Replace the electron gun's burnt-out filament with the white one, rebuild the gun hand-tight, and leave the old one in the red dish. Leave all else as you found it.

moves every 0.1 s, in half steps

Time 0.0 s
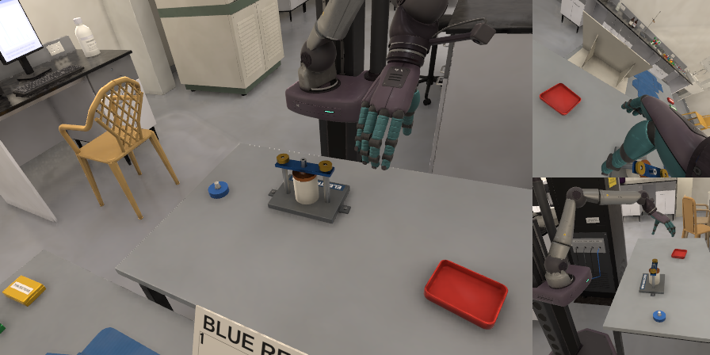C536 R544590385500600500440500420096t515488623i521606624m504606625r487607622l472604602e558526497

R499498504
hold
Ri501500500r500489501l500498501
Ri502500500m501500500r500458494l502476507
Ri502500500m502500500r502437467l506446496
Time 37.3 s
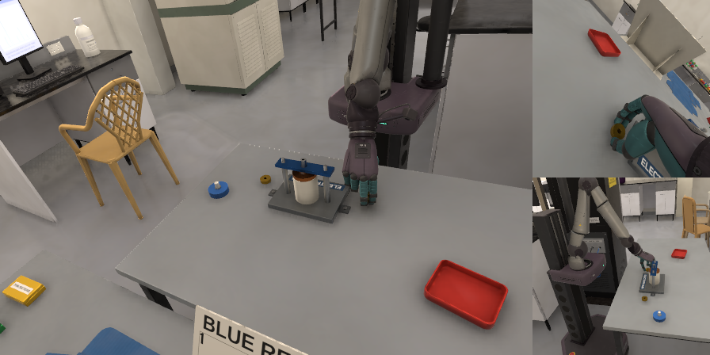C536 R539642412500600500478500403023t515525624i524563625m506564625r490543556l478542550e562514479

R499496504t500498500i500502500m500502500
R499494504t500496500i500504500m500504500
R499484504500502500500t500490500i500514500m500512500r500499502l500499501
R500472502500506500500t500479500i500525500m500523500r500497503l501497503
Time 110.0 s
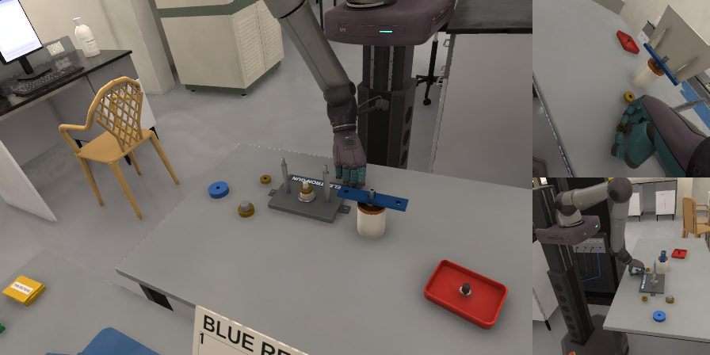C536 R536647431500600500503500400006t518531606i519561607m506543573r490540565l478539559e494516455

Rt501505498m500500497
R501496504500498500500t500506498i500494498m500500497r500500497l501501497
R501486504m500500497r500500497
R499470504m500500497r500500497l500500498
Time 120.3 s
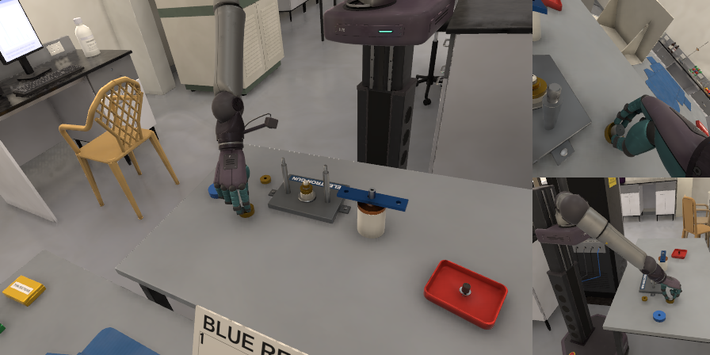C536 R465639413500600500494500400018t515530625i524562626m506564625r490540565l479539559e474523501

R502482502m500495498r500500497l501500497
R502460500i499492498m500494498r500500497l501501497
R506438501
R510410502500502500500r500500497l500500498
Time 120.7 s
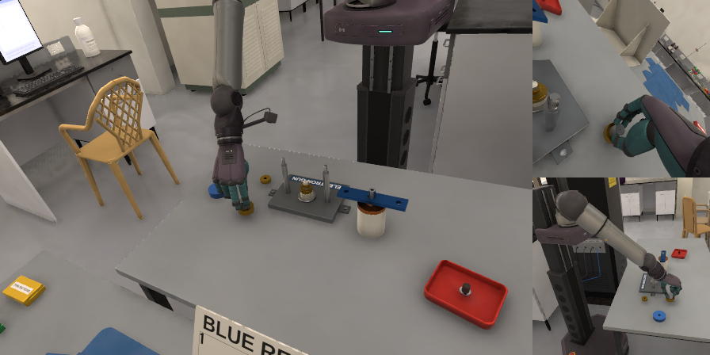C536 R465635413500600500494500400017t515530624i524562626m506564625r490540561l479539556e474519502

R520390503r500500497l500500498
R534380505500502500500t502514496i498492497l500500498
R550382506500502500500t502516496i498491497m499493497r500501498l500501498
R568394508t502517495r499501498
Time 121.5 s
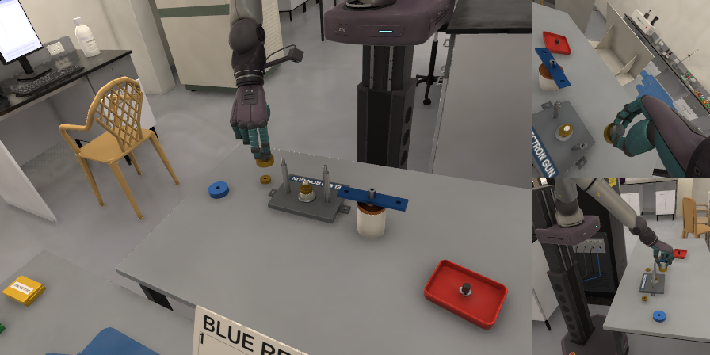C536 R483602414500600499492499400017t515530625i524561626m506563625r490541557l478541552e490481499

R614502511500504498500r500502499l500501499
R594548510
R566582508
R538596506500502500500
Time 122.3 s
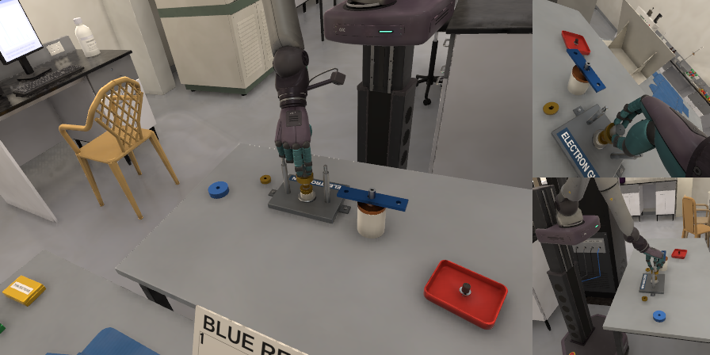C536 R504619416500600500490500401017t515530625i524561626m506563625r490543556l478542551e495485475

hold
hold
hold
R502498502
R501500504502502500500
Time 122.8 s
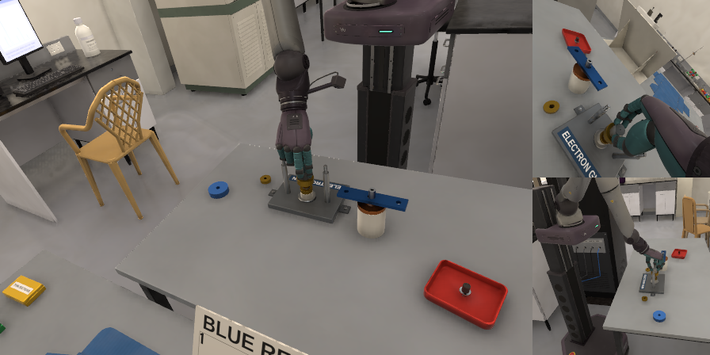C536 R504620416500600500490500401017t515530625i524561626m506563625r490543556l478542551e495487474

R501504508
R501508506
R501510506
R502512502
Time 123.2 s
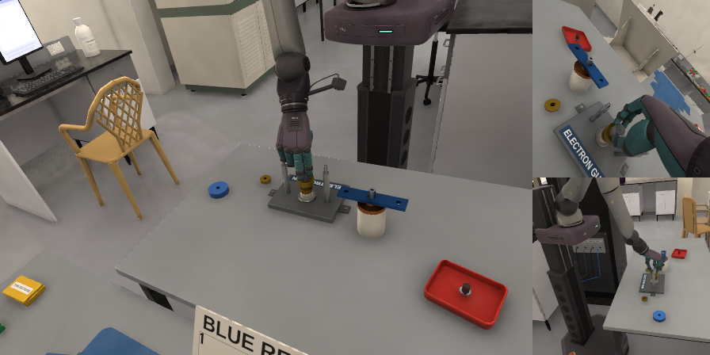C536 R504622417500600501489501401017t515530625i524561626m506563625r490543556l478542551e495487473

R502512502
R502512502
R502512502
R500512502
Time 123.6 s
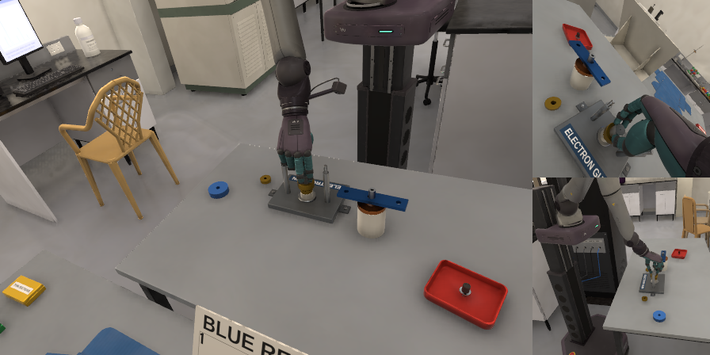C536 R504624417500600501489501401017t515530625i524561626m506563625r490543556l478542551e494489472

R500512502
R500512502
R502510502t503516495i498490496
R502508502
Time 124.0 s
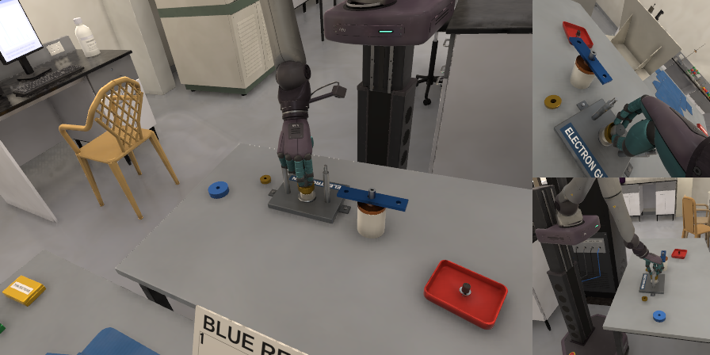C536 R504627417500600500489501401017t515530625i524561626m506563625r490543556l478542551e493491471

hold
hold
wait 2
Rt501508498i499495499m500497499
R500500500500502500500t499500500i500499500m500499500
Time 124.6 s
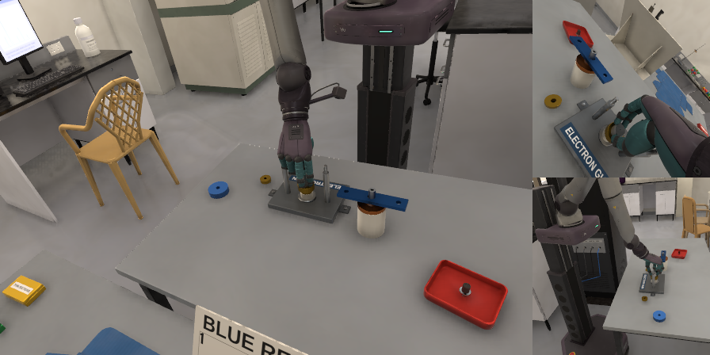C536 R504627417500600501489501401017t516530625i524561625m506563625r490543556l478542551e493492471

R497510495498516502500t500498500i500502500m500502500
R493524491498528502500t500496500i500504500m500504500
R494528489498534502500t500491499i500512499m500511500r500499502l500499501
R493530491500528500500t501478499i502529500m500523501r500498505l501497503
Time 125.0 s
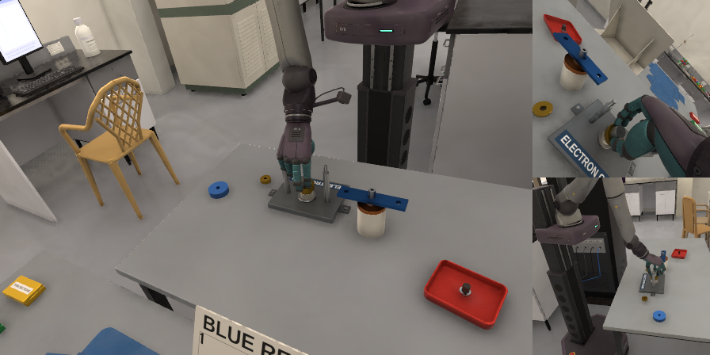C536 R503628415499600499475499403030t515523624i524565624m506571625r490543557l478541551e496492465

R494528489502518500500t501467498i502544499m500528500r500499504l500499504
R498526488t501466498i499525500m500519500r500497504l500499503
R510526477t501467497i498507500r500498504l501499505
R523526469t501471496i499496501
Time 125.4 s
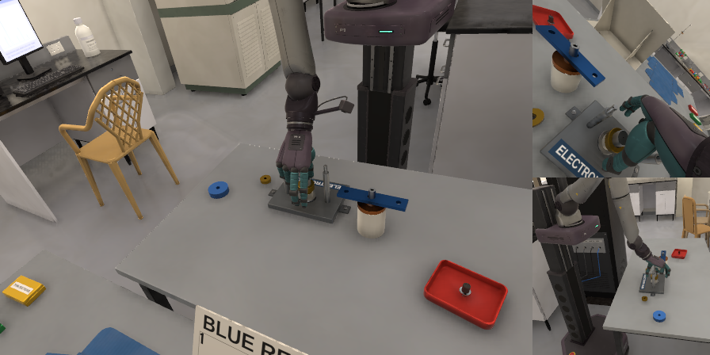C536 R503632411500600501470501405093t516488622i523597625m506594625r490540563l478539557e500494460

R514504449t500501501l501500504
R506496450t499513503r500500502l500500502
R488496458t499515503
R477498466t499511502
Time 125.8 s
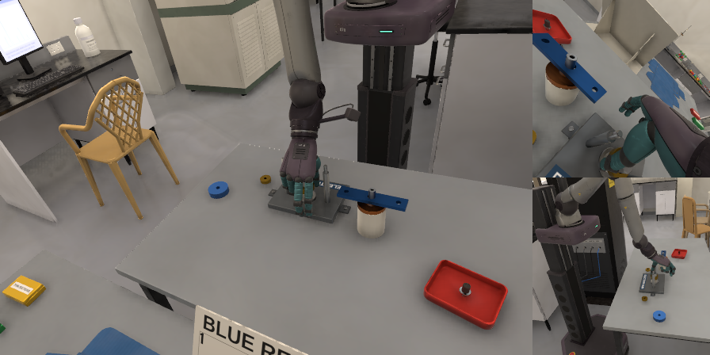C536 R504632404500600501470501405087t521492623i524594625m506594625r490540565l478539559e503496455

R465498476t495511501r500501501
R459498490t492510501
R456498508t488508500
R460500520t485505500
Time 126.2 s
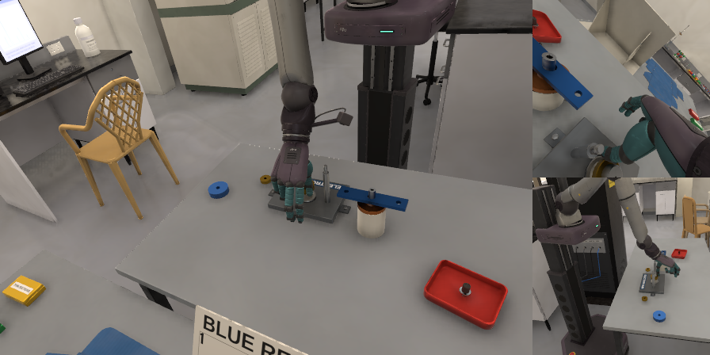C536 R499632401500600500469500405071t521508625i524594625m506594625r490540566l478539560e502497456

R473502534t484498499
R488502541t489492499
R504500541t494489499
R517500535t499487499
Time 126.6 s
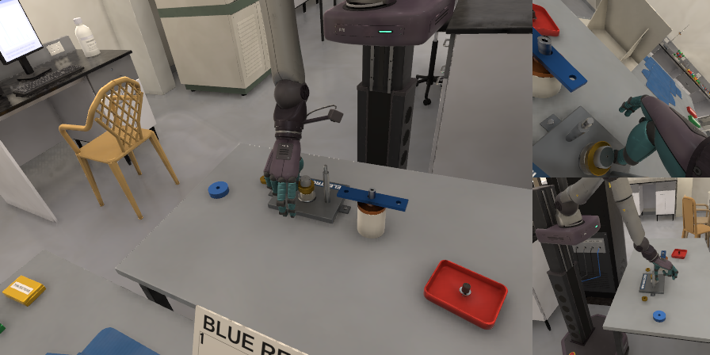C536 R496632406499600500469500405073t505507624i524594625m506594625r490540566l478539560e498497460

R529500525t504488499
R536500516t507489500
R538498500t511492500
R536498487t514497501
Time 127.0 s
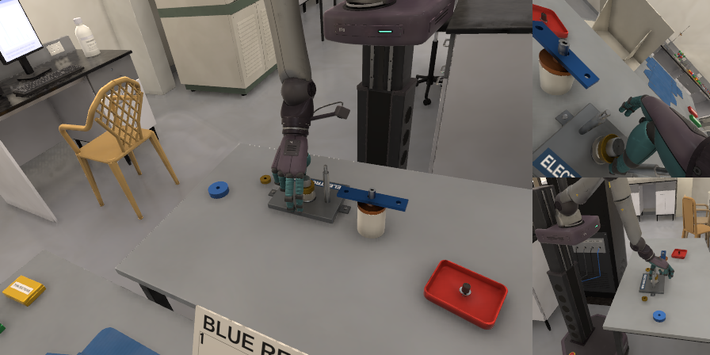C536 R501632409499600500470500405088t505491622i524594625m506594625r490540566l478539560e499496460

R526498474t515503502
R516498462t515507502
R498498459t509510502
R483498465t501511502
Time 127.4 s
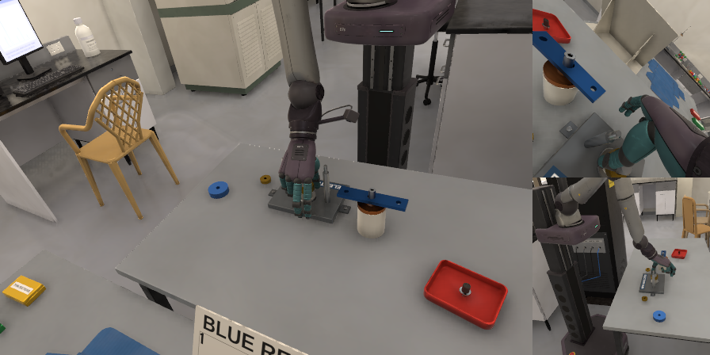C536 R504633403500600500470500405086t524494623i524594625m506594625r490540566l478539560e502497455

R471496479t496510501
R465496493t494509501
R463496506t492507501
R465498519t490502501
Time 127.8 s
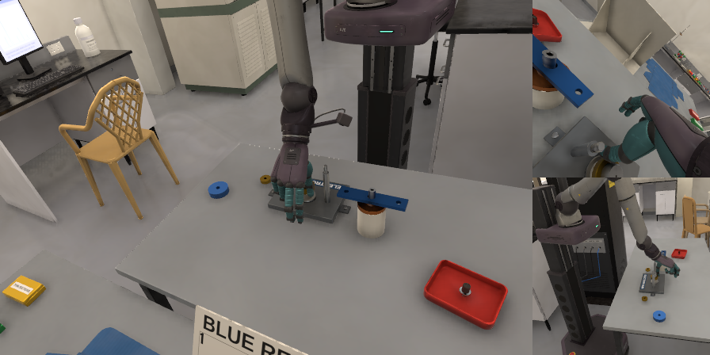C536 R499632401500600500469500405072t527507625i524594625m506594625r490540566l478539560e501497456

R473500530t487498500
R486502538t485492499
R502502543t486487498
R518502541t491483498
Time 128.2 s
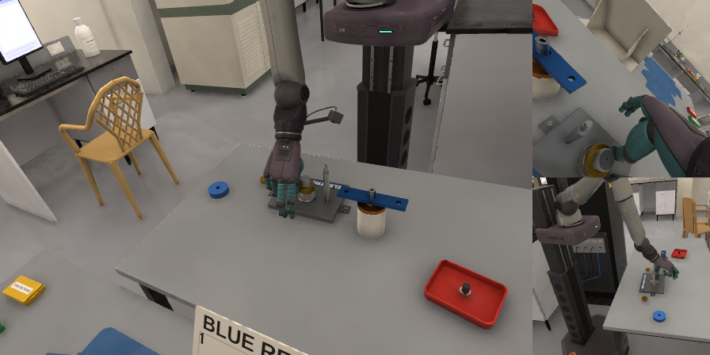C536 R496632406499600500469500405069t507511624i524594625m506594625r490540566l478539560e498497460

R530500531t498481498
R536500518t504484498
R538500500t509489499
R536500487t512495501
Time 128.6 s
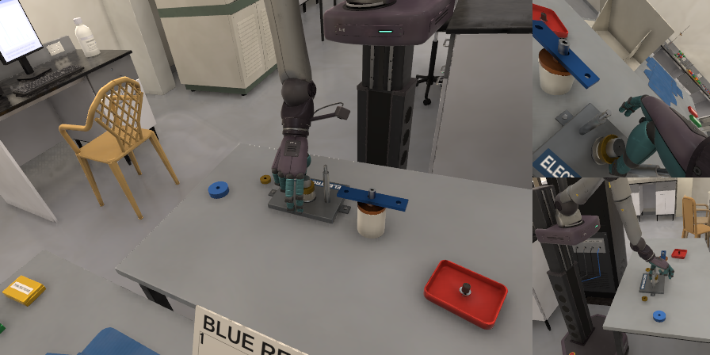C536 R501633409499600500470500405089t504490621i524594625m506594625r490540566l478539560e499497459

R530498474t513500502
R522496465t513505502
R511498469t510510502
Rt503512502
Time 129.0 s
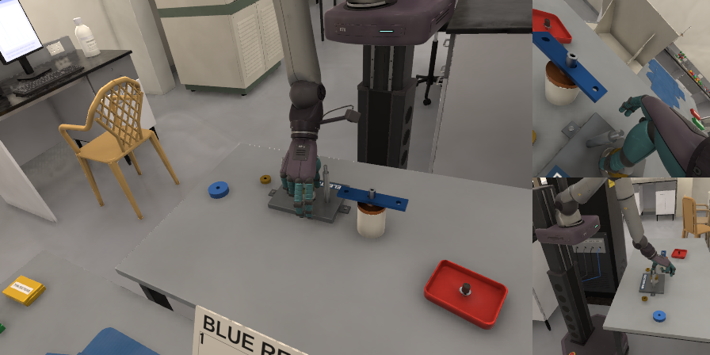C536 R505633404500600500470500405086t521493623i524594625m506594625r490540566l478539560e503497455

Rt499510501
Rt497508501
Rt496505501
Rt495504501
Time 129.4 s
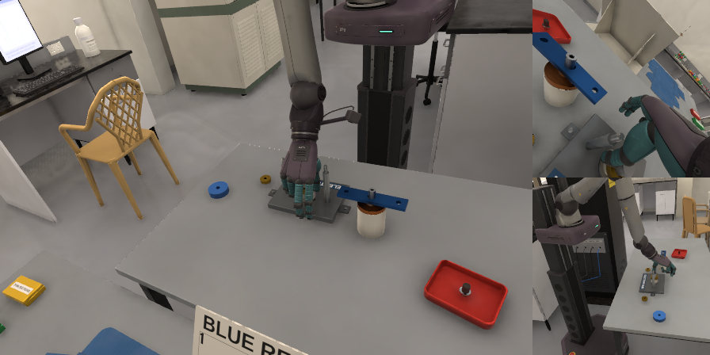C536 R505633403500600500469500405079t521500624i524594625m506594625r490540566l478539560e503497454

R495498491t493503500
R492498471t493503500
R477498462t492502500
R458498469t492502500
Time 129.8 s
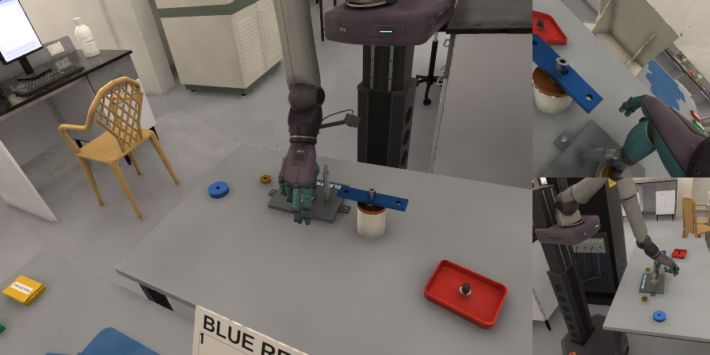C536 R502633399499600500469500405077t514502625i524594625m506594625r490540566l478539560e504497453

R444498494t497499500
R441498517t501497500
R458498538t503497500
R486498551
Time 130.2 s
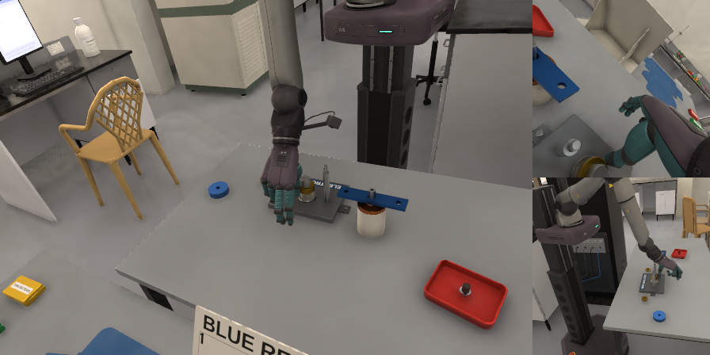C536 R494633400499600500470500405079t514500625i524594625m506594625r490540566l478539560e499498458

R512500552
R528500545
R535502534t503495499e499498504
R541500522t506493499e507498493
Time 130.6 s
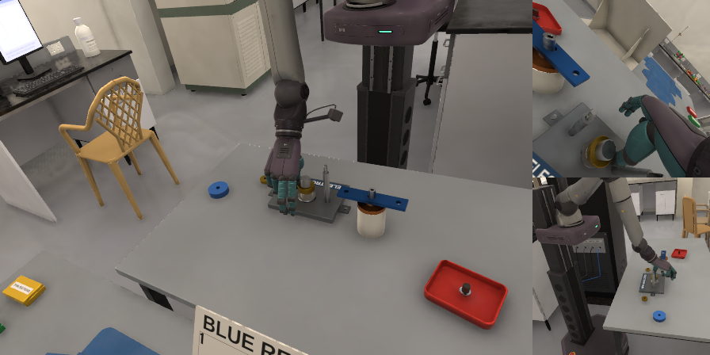C536 R496633408499600500470500405077t506502624i524594625m506594625r490540566l478539560e497497461

R543500507t510493500
R542498490t513496501
R536498475t516500501
R528498462t516505502
